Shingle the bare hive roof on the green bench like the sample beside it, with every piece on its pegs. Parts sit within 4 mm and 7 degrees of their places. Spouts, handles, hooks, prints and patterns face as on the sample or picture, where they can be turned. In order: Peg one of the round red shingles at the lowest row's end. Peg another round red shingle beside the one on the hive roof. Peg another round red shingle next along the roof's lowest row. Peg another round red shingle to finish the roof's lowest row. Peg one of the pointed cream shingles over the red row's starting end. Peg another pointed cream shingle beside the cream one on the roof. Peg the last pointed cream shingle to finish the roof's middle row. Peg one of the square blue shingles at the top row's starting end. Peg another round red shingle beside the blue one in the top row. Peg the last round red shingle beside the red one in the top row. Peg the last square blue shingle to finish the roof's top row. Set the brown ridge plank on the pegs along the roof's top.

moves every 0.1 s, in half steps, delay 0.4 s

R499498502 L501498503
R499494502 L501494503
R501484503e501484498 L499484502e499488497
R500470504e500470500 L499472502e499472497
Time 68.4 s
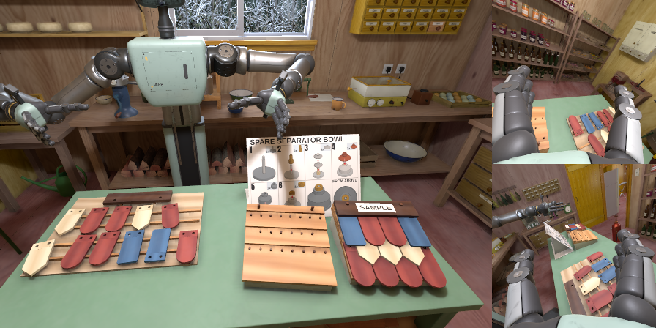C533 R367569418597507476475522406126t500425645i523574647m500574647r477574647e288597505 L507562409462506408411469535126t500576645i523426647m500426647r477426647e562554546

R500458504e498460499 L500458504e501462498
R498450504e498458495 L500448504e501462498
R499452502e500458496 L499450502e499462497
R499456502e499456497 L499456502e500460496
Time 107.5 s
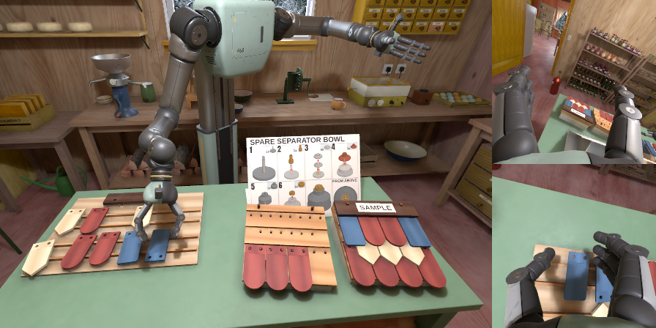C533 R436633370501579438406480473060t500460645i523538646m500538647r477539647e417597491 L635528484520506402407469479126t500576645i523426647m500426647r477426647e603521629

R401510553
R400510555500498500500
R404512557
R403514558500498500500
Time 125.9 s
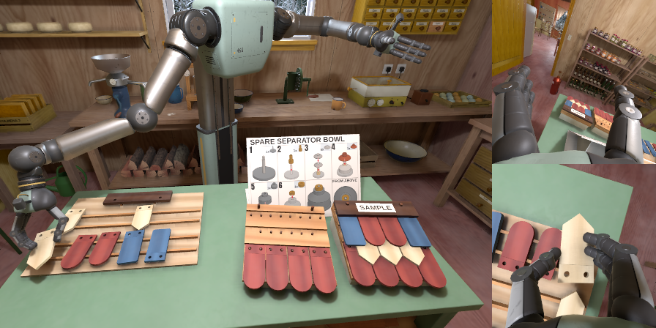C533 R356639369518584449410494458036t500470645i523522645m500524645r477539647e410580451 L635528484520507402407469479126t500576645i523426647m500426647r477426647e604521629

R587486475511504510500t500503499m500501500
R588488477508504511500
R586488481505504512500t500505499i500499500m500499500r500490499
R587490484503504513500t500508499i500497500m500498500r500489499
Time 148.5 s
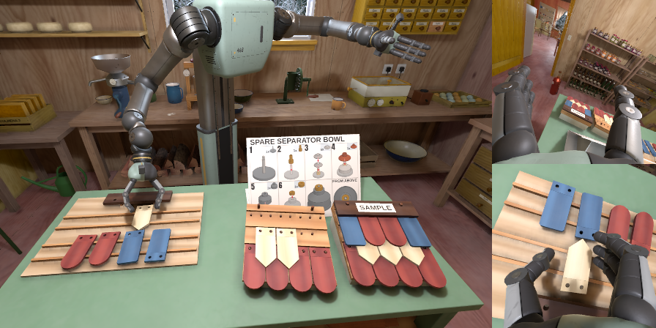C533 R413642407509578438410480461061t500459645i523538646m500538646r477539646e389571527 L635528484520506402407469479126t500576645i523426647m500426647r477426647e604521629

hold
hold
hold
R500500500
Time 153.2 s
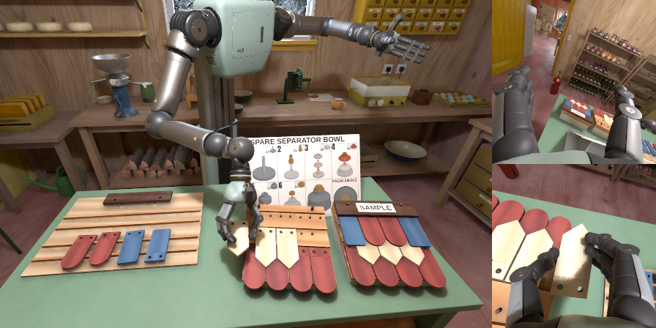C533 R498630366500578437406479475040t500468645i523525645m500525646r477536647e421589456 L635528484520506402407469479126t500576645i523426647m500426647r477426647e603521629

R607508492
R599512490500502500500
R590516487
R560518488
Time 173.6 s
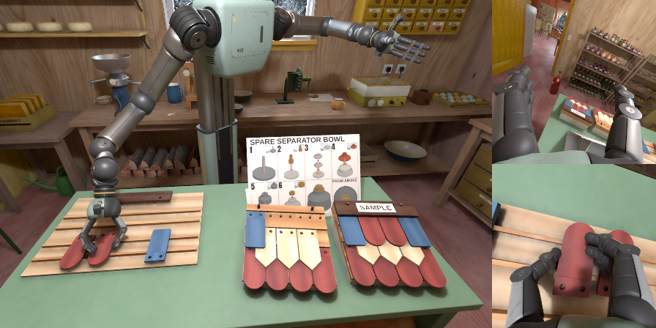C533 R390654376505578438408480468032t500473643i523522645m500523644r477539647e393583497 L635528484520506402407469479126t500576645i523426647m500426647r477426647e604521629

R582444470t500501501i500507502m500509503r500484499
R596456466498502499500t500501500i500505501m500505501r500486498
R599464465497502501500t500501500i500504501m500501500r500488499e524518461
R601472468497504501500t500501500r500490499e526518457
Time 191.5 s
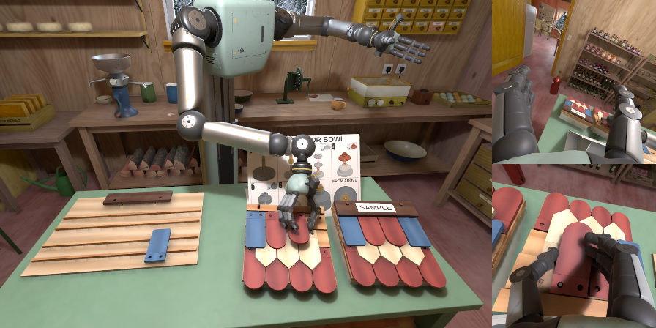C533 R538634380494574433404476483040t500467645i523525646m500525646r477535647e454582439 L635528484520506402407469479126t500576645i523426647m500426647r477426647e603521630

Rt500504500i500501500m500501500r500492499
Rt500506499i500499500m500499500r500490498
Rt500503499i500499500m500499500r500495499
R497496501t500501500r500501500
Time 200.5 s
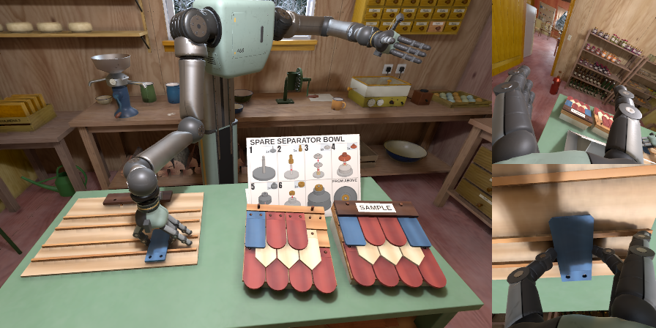C533 R430656383500600500600500510051t500465644i523592638m500534646r477596635e446598466 L635528484520506402407469479126t500576645i523426647m500426647r477426647e603521629

R569450483497560492500r500496503
R573464483500568491500t500525493i500498501m500462486
R570472482502570492500
R567478483504570493500i500499500m500462487r500502499
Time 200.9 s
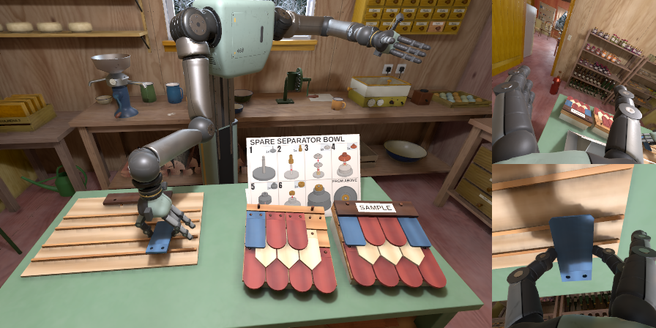C533 R436643381503600495600497499052t500465644i523590639m500534646r477589640e456597465 L635528484520506402407469479126t500576645i523426647m500426647r477426647e603521629

R564482485505570494500i500498501
R564486488505570496500i500496502
R565486486505570496500i500496502
R564488488505570496500m500463487
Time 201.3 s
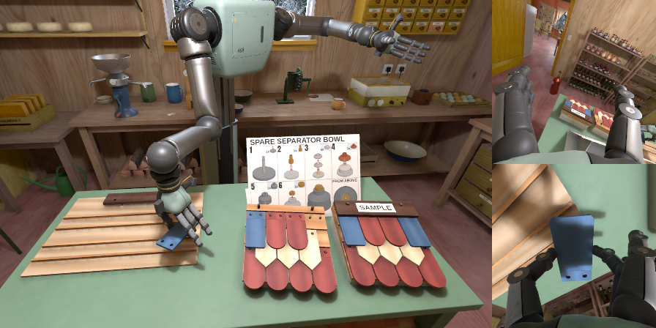C533 R452636377506600493586492450052t500465644i523587641m500534646r477586642e463597465 L635528484520506402407469479126t500576645i523426647m500426647r477426647e603521629

R564488488505572496500t500524494i500497501
R564490490505570498500i500497501
R565490491505570498500i500497501
R564492492505570498500i500497501
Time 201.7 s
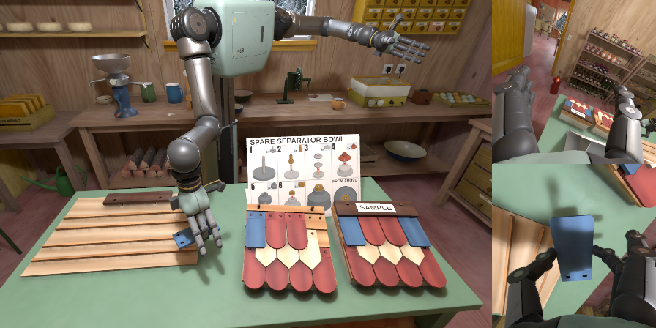C533 R467633374506600494549492413052t500465644i523583643m500534646r477587641e463596465 L635528484520506402407469479126t500576645i523426647m500426647r477426647e603521629

R567492491504570500500
R571492493503570499500
R571492493502570501500
R573494497502570501500
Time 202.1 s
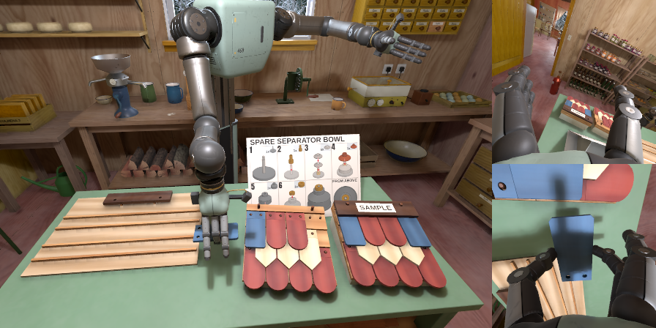C533 R481631372504600496497496400052t500464645i523579644m500534646r477587641e462595461 L635528484520506402407469479126t500576645i523426647m500426647r477426647e603521629

R578494497501570503500
R581496499501570503500
R586496499501572503500
R594498501499570502500
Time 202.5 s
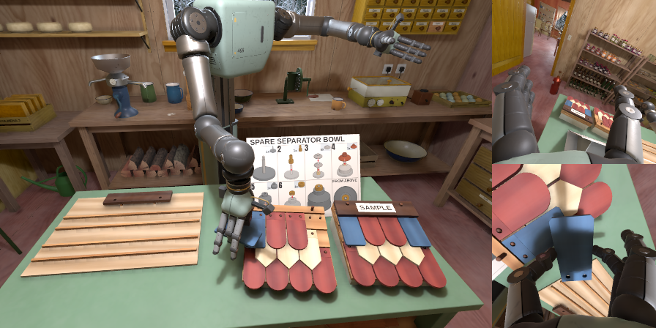C533 R497630370501600497447498415052t500464645i523578645m500534646r477587641e464592456 L635528484520506402407469479126t500576645i523426647m500426647r477426647e603521629

R601498500497568501500
R606502502498562499500
R607504501499554497500
R602510498498538495500e584434489
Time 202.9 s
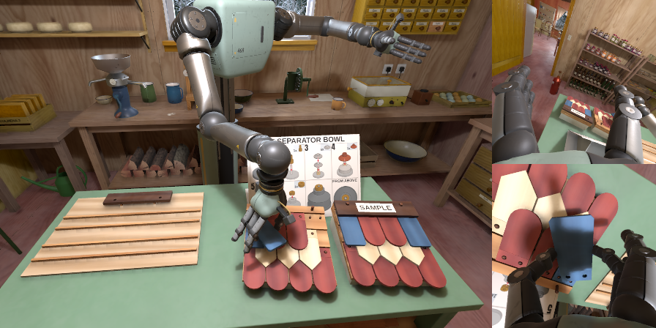C533 R513629369498600498414497449052t500464645i523578645m500534646r477587641e471586449 L635528484520506402407469479126t500576645i523426647m500426647r477426647e603521630

R591512497498526495500e575430489
R564516499
R537516498499502497500
R513510500499500497500
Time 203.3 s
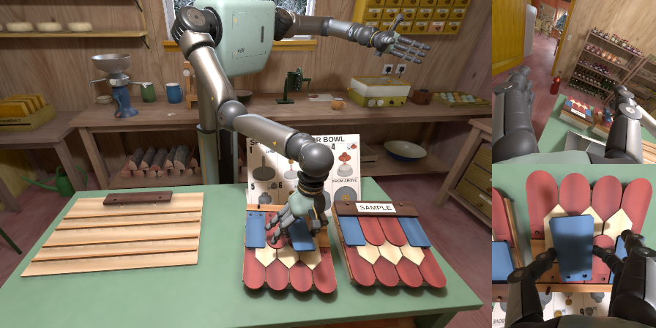C533 R539631369497600498400497497052t500464645i523578645m500534646r477587641e487575444 L635528484520506402407469479126t500576645i523426647m500426647r477426647e603521630

R501502503499500497500
hold
hold
hold
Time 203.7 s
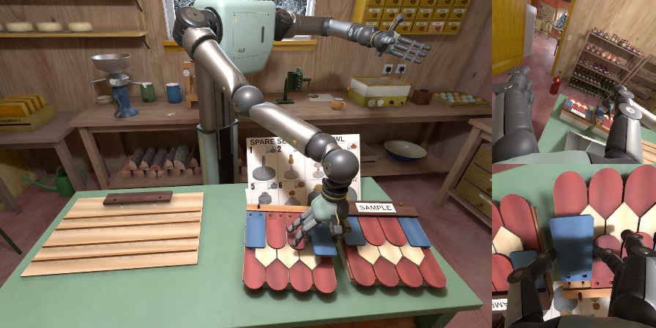C533 R552634368499600498400499506052t500464645i523578645m500534646r477587641e499562441 L635528484520506402407469479126t500576645i523426647m500426647r477426647e603521630

hold
hold
hold
R493496501
R492496503
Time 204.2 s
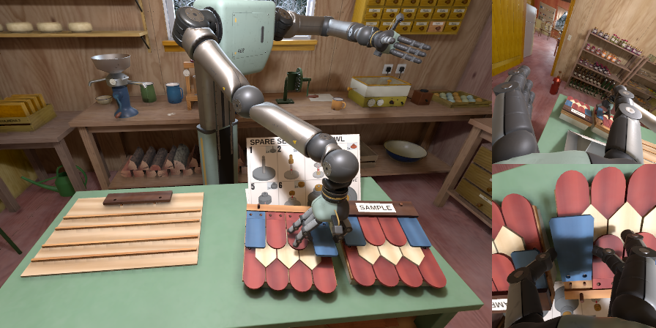C533 R552635368500600497400500506052t500464645i523578645m500534646r477587641e500562441 L635528484520506402407469479126t500576645i523426647m500426647r477426647e603521630

hold
hold
hold
hold
hold
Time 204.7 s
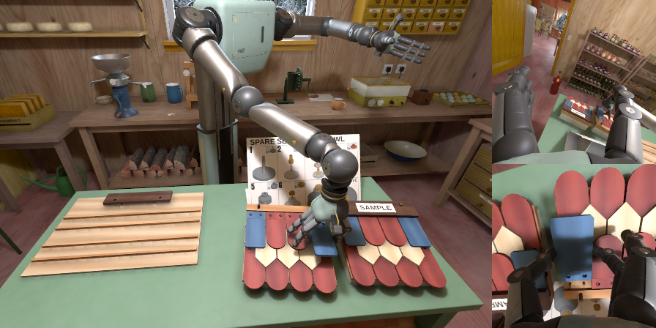C533 R551635368500600497400500505052t500464645i523578645m500534646r477587641e499563442 L635528484520506402407469479126t500576645i523426647m500426647r477426647e603521630

hold
R495496509
R497496519
R497498532499502502500
R498496539
R499498538
R499500529
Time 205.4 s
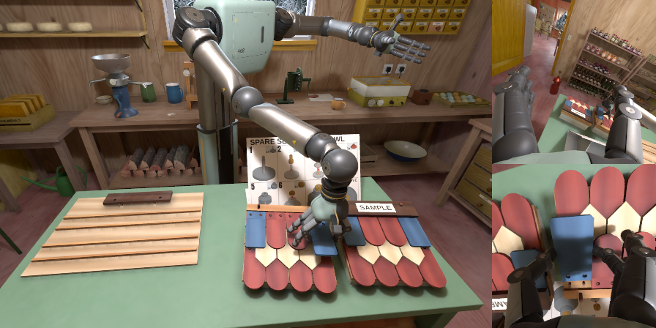C533 R551634369500600497400500505052t500464645i523578645m500534646r477587641e499564442 L635528484520506402407469479126t500576645i523426647m500426647r477426647e603521630

R498504517
R498508508
R498508504
R496508503
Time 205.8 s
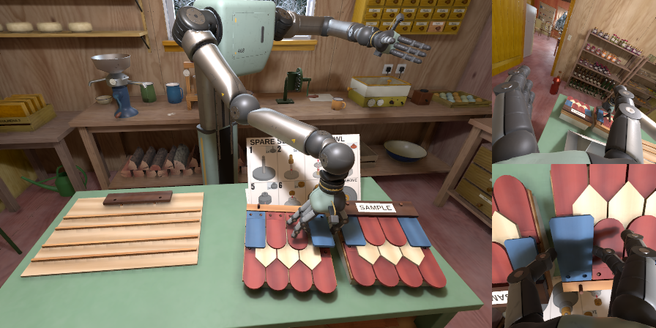C533 R552634375499600497400499506052t500464645i523578645m500534646r477587641e497571447 L635528484520506402407469479126t500576645i523426647m500426647r477426647e603521630

hold
hold
hold
hold
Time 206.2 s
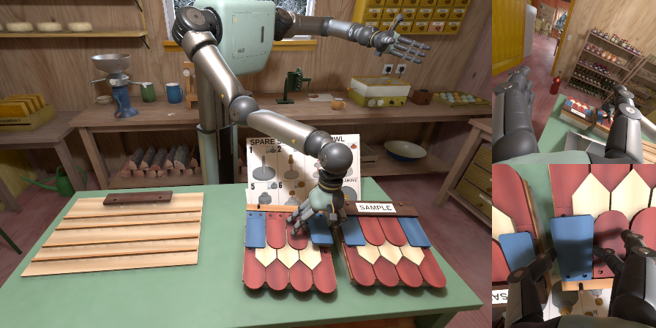C533 R552636379499600497400499506052t500464645i523578645m500534646r477587641e496573449 L635528484520506402407469479126t500576645i523426647m500426647r477426647e603521630

hold
Rt500513498m500480496r500501499
Rt500499500m500499500r500501500
Rm500501500
R497498501r500501499
R497496501t500500499m500501500
R497494501t500499500r500499501
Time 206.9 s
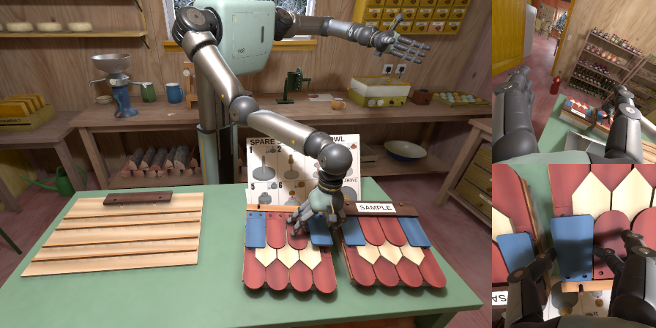C533 R552637379499600497400499506052t500464645i523578645m500534646r477587641e496573449 L635528484520506402407469479126t500576645i523426647m500426647r477426647e603521630

R496484500t500495500i500502499m500504500
R491470500502500501500t500495500i500512494m500504500r500508495
R473460491508504502500i500514492m500503500r500511492
R452456480515508501500t500498500i500517490r500509493
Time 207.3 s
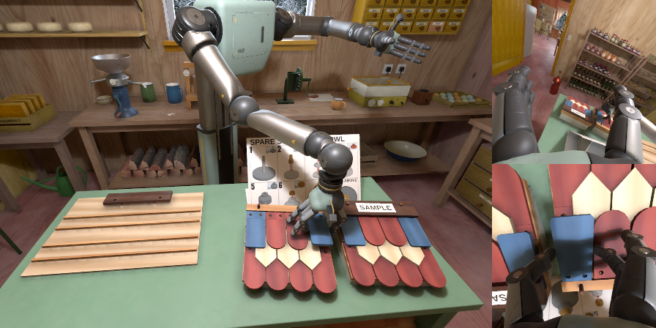C533 R552636379499600497400499506057t500462645i523578645m500537647r477587641e496573449 L635528484520506402407469479126t500576645i523426647m500426647r477426647e603521630

R431466467517514497500i500514490r500505496
R422482463514522494500i500510493r500506495
R413492467509528491500i500506495r500506495
R410498479502530492500
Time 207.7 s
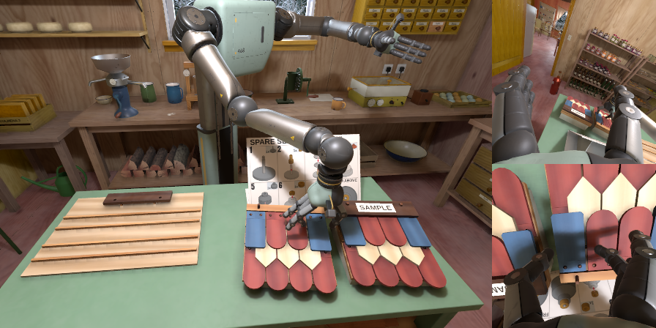C533 R549630377498600501400498508064t500458644i523589639m500540647r477594637e495572447 L635528484520506402407469479126t500576645i523426647m500426647r477426647e603521630

R405500492499532493500r500503498
R404502507496532494500
R401506522495530497500
R401508532496528500500
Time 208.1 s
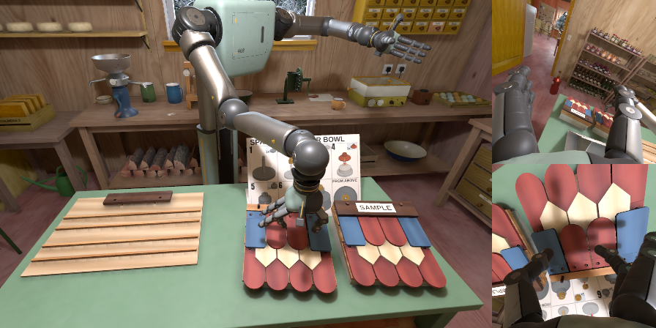C533 R535626371503600509403501522065t500458645i523601631m500540647r477600632e488573442 L635528484520506402407469479126t500576645i523426647m500426647r477426647e603521630

R403508541497526501500
R407510547496526503500e417540543
R409510550497524505500
R409512555499524506500
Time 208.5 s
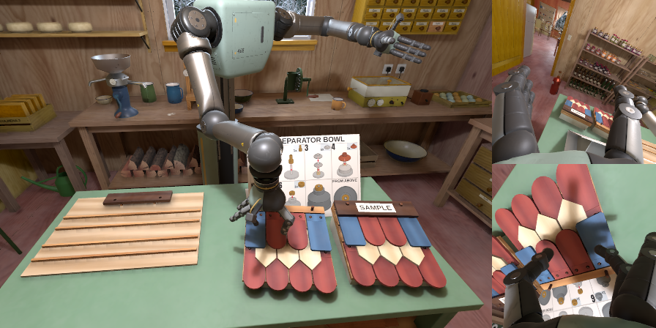C533 R512627373510599504412507547065t500458645i523602630m500540647r477602629e472584446 L635528484520506402407469479126t500576645i523426647m500426647r477426647e603521630

R416514556499522506500e425522550
R416516556500518509500e434520559
R421520554502514510500e442514553
R432524546504512511500e448506541
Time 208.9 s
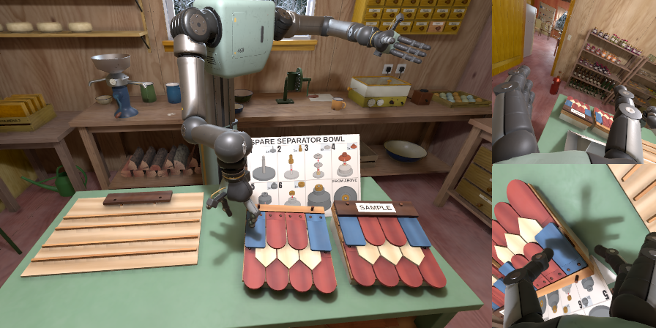C533 R491629383508600499422507563065t500458645i523602630m500540647r477602629e452594456 L635528484520506402407469479126t500576645i523426647m500426647r477426647e603521629

R452526529e469502527
R475524514503502504500e490502515
R488516505
hold
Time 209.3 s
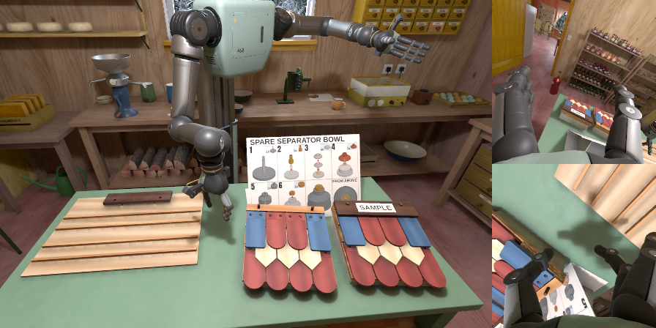C533 R474633395502600498431502572065t500458645i523602630m500540647r477602629e437598468 L635528484520506402407469479126t500576645i523426647m500426647r477426647e603521629

hold
hold
hold
hold
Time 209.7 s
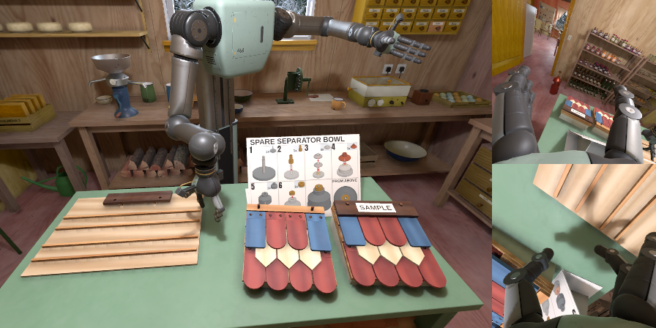C533 R469637398499600500432499574065t500458645i523602630m500540647r477602629e432599473 L635528484520506402407469479126t500576645i523426647m500426647r477426647e603521629

R500500500
R502500501
hold
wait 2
B496502499
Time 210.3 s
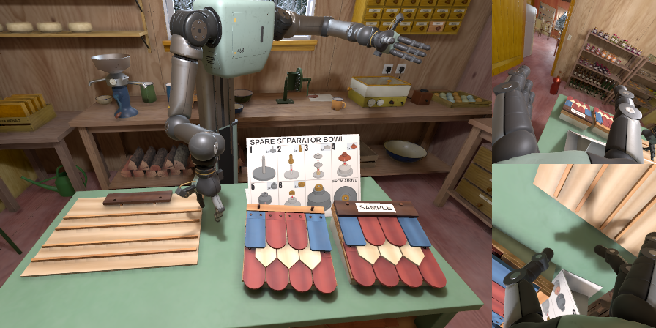C533 R469637398499600500432499574065t500458645i523602630m500540647r477602629e432598473 L635528484520506402407469479126t500576645i523426647m500426647r477426647e603521629

B484506497
B470512495
R494494508 B459516493
B457516492
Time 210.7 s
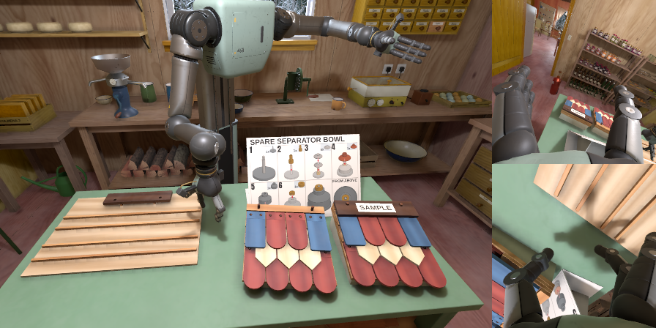C533 R470637398499600500432499574065t500458645i523602630m500540647r477602629e432599473 L635528484520506402407469479126t500576645i523426647m500426647r477426647e603521629

B463514493
B479508496
hold
hold
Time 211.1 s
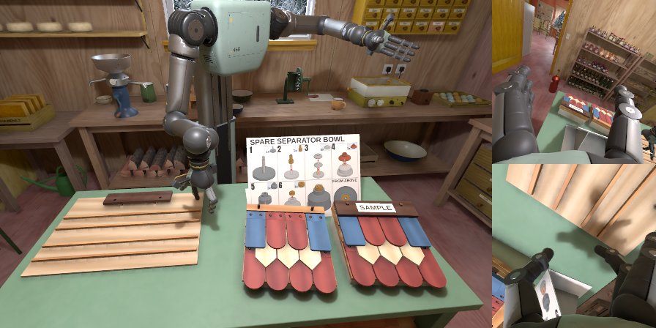C533 R461637411499600500434499575065t500458645i523602630m500540647r477602629e426599484 L628528495519507402407469480126t500576645i523426647m500426647r477426647e599520639

hold
hold
hold
hold
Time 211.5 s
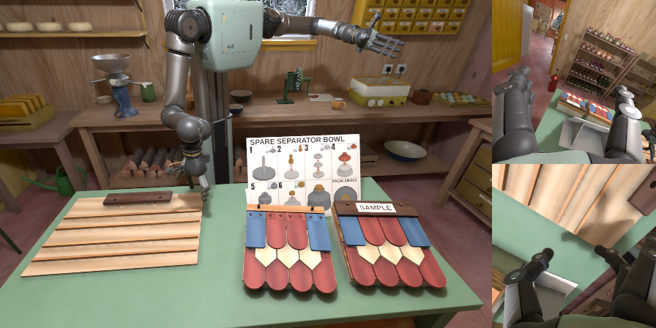C533 R456637420499600499434500575065t500458645i523602630m500540647r477602629e422599495 L624528503518506402407469481126t500576645i523426647m500426647r477426647e597521647

hold
hold
R503502495
hold
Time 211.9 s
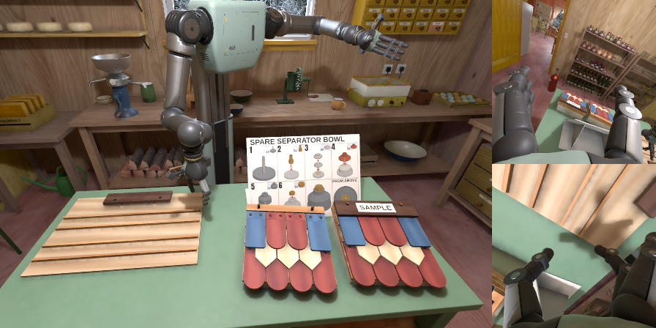C533 R456637419499600500434499576065t500458645i523602630m500540647r477602629e421599495 L624528501518506402407469481126t500576645i523426647m500426647r477426647e597521647

Rt500499501i500499500m500501500r500499501
Rt500491503i500494505m500509502r500493506
Rt500482503i500484511m500521502r500483512
Rt500474501i500477515m500524501r500476515
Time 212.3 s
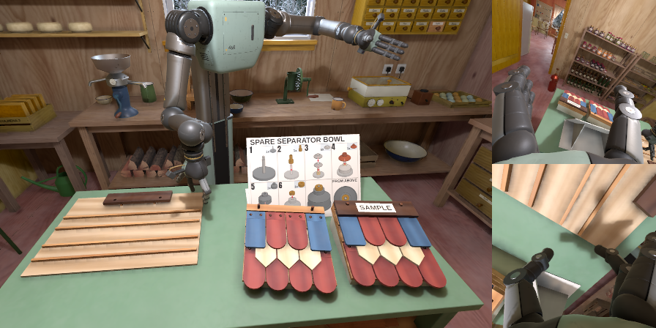C533 R457637419499600500434499576065t500458645i523602630m500540647r477602629e422599495 L625529500518507402407469481126t500576645i523426647m500426647r477426647e597521647

Rt500476499i500478512m500523498r500478512
Rt500484498m500515498
R497500501t500491498
hold
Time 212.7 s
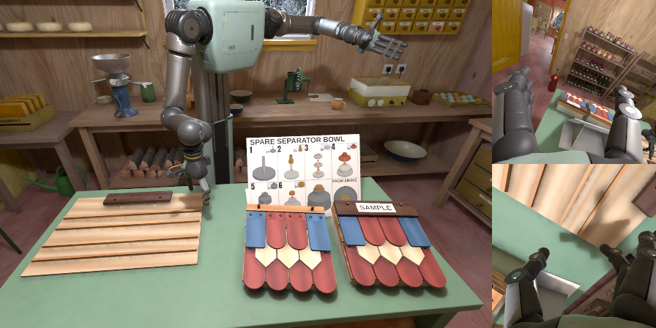C533 R456637419499600500434499576082t500450647i523596634m500550649r477596635e421599495 L624528501518506402407469481126t500576645i523426647m500426647r477426647e597521647

Rt500497499
R495496502t500502499i500496500m500497499r500497500
R490490502t500506499i500493500m500493499r500493500
R480486503496502500500t500509499i500490500m500491499r500491500
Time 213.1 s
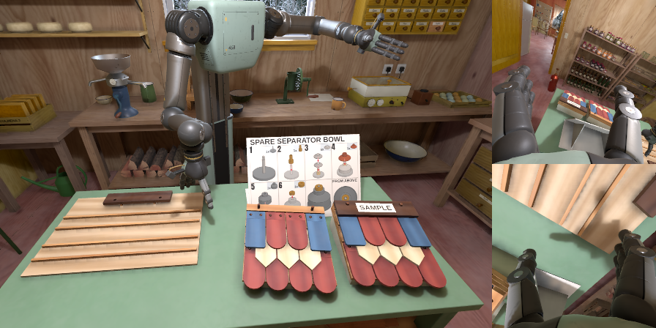C533 R456637419499600500434499576126t500427646i523575646m500573647r477575646e422599495 L624528501518506402407469481126t500576645i523426647m500426647r477426647e597521647

R466486505489504499500t500510500i500490500m500491500r500490500
R453488505483506498500t500509500i500490500m500490500r500490500
R445492501479508498500t500508500i500490500m500490500r500489500
R440496499477512497500t500506500i500489500m500489500r500489500
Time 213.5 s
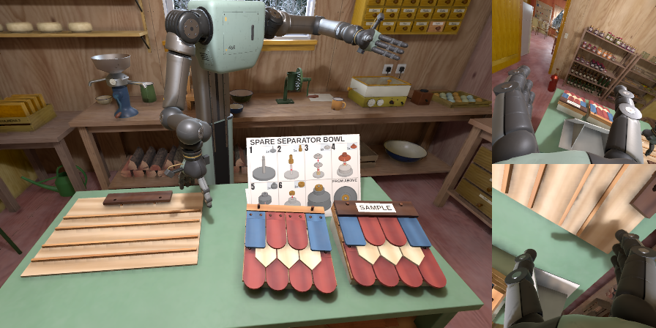C533 R455636419499600499435500576120t500430645i523569647m500568647r477569647e421598495 L624528501518506402407469481126t500576645i523426647m500426647r477426647e597521647

R439500496476516499500t500506500i500489500m500489500r500489500
R437502497478518500500t500507499i500488500m500488500r500489500
R432504497479520501500t500508499i500488500m500488500r500489500
R424504500483522503500t500508499i500495500m500495500r500496500
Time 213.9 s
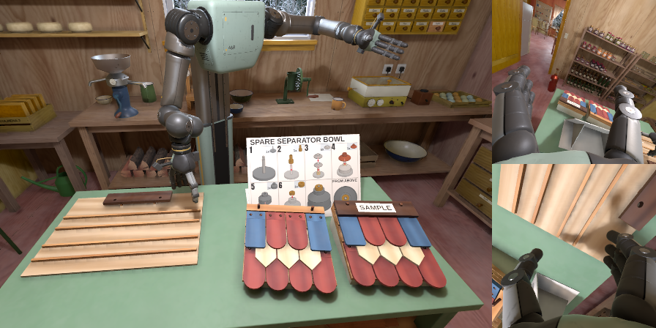C533 R445634419500599486439511578098t500440645i523556647m500556646r477556647e416599503 L624528501518506402407469481126t500576645i523426647m500426647r477426647e597521647

R421506505487524503500t500509500i500495500m500495500r500495500
R418508512493526501500t500510500
R420510520500526500500t500501500i500498500m500498500r500498500
R424512526505526498500t500511499i500492499m500492499r500492499
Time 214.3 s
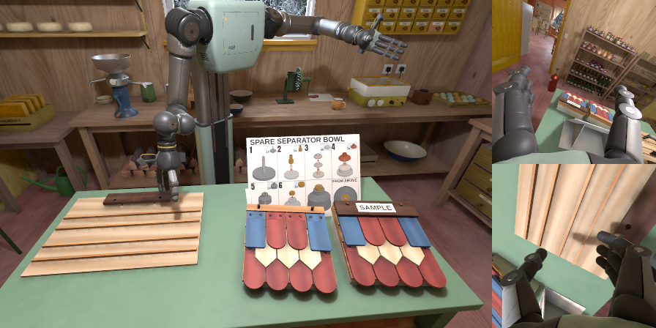C533 R431634418497595470450524583077t500447645i523542647m500542646r477543647e420601514 L624528501518506402407469481126t500576645i523426647m500426647r477426647e597521647

R426514532513524497500t500501500i500499500m500499500r500499500
R433514535518520496500t500504500i500501500
R440514534520518492500
R447516534521516490500
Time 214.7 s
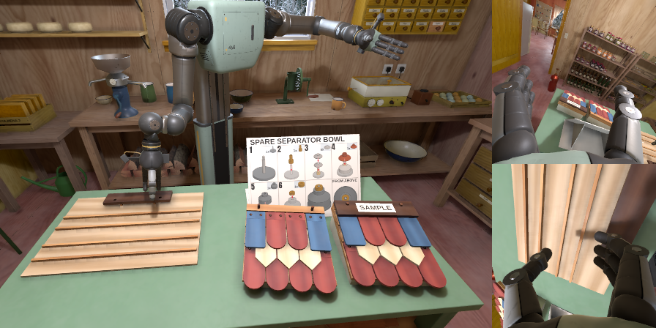C533 R416636421492594468464528589067t500455645i523539647m500540646r477540647e425602520 L624528501518506402407469481126t500576645i523426647m500426647r477426647e597521647

R451518531522514491500m500501500
R456522529523512489500
R460524525521508490500
R469524518515504492500
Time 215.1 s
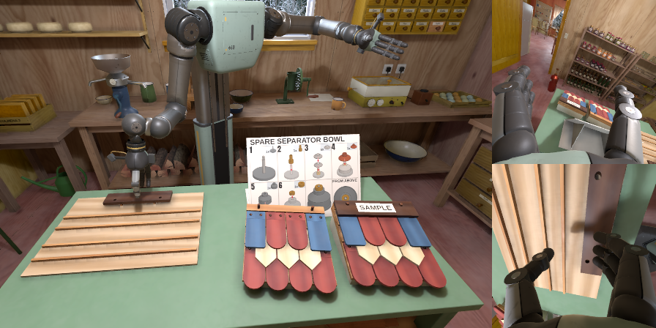C533 R400639429492598482482517597062t500458645i523538646m500538646r477539647e418601520 L624528501518506402407469481126t500576645i523426647m500426647r477426647e597521647

R481524511507502495500
R491518504
R496508503502500501500
hold
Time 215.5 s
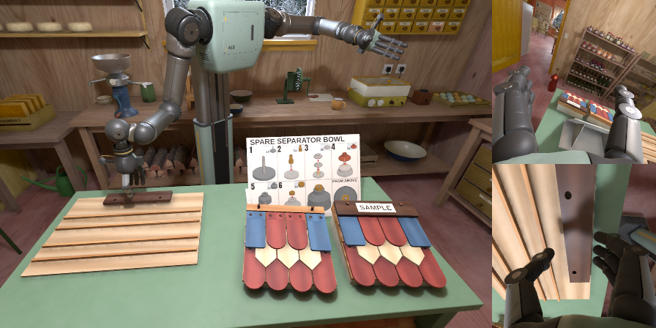C533 R391644435498600498490502600062t500459645i523539646m500539646r477539647e413599517 L624528501518506402407469481126t500576645i523426647m500426647r477426647e597521647

R499498502500500500500
hold
hold
hold
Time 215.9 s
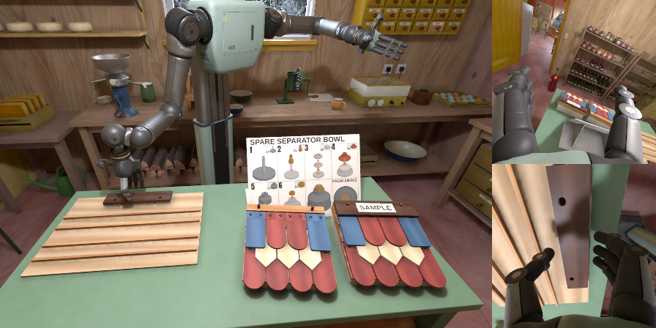C533 R389648436500600501491499600062t500459645i523539646m500539646r477539647e414600515 L624528501518506402407469481126t500576645i523426647m500426647r477426647e597521647

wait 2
R496506500
R493514501497500501500
R493526501
R495532502t500502500i500498500m500498500r500498500
R496528500499500502500t500505500i500495500m500495500r500495500
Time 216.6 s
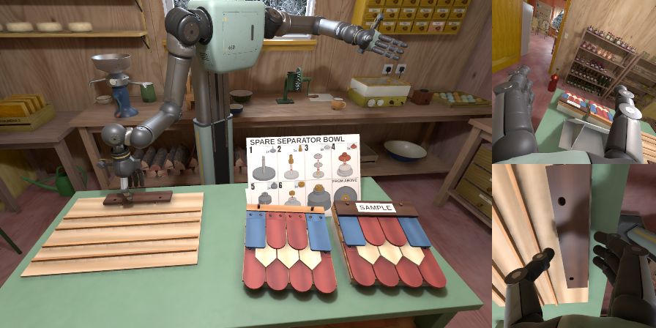C533 R389647436500600501491499600062t500459645i523539646m500539646r477539647e414600515 L624528501518506402407469481126t500576645i523426647m500426647r477426647e597521647

R497520501
Rt500505500i500495500m500495500r500495500
R497502501t500505500i500495500m500495500r500495500
Rt500505499i500498500m500498500r500497499
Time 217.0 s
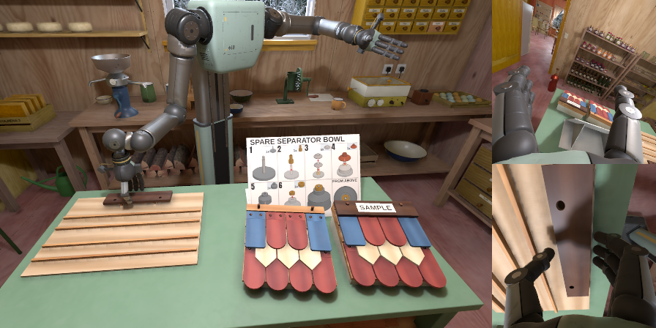C533 R388652436500600499491501600061t500459645i523538646m500538646r477539647e419601514 L624528501518506402407469481126t500576645i523426647m500426647r477426647e597521647

Rt500519496i500492499m500492499r500491498
Rt500531490i500485497m500485497r500485496
R497498501t500534488i500482496m500482496r500482496
R499486502t500534487i500480495m500480495r500480495
R501466498497500501500t500532489i500481496m500481496r500481496
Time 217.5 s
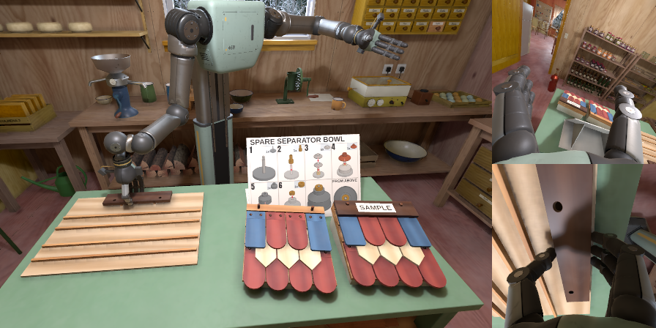C533 R388655436499600499491501600052t500463645i523533647m500533647r477533647e422601513 L624528501518506402407469481126t500576645i523426647m500426647r477426647e597521647

R503440490491500504500
R511418483486500511500t500530490i500482496m500482496r500482496
R526412471482494513500
R539414459480486512500
R550424449481480511500t500529491i500483496m500483496
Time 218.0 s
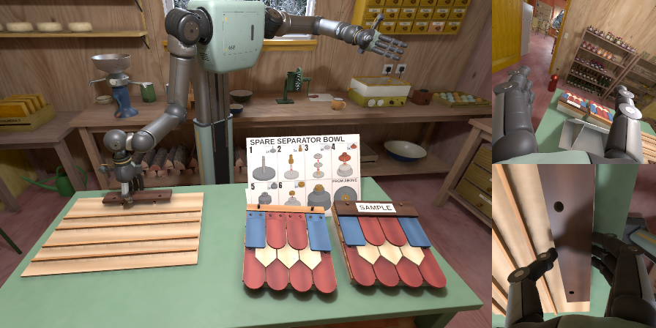C533 R388652436498600499491501600049t500466644i523533646m500533647r477533646e419601514 L624528501518506402407469481126t500576645i523426647m500426647r477426647e597521647

R558430444481478511500
R562438444481476511500
R567442442482472509500
R570448441483470507500
